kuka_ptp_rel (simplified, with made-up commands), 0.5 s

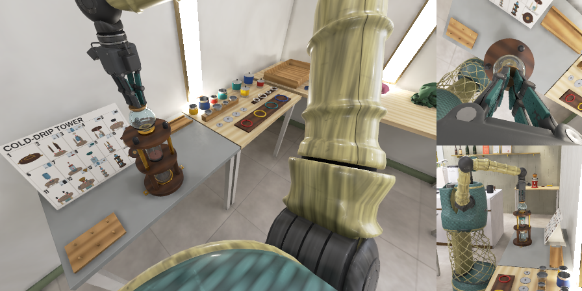R joints 152 34 43 109 -45 -76 26, 643 -165 421, 0 0 -100, 38 -93 0, 11. Torso joints 577. Camera 114 -54 671, 56 -47 -68, -64 -77 0

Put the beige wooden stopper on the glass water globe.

PTP_REL {A1 0.14, A2 -0.06, A3 0.08, A4 -0.15, A5 0.16, A6 -0.10, A7 -0.06}
GRIP(25.1)
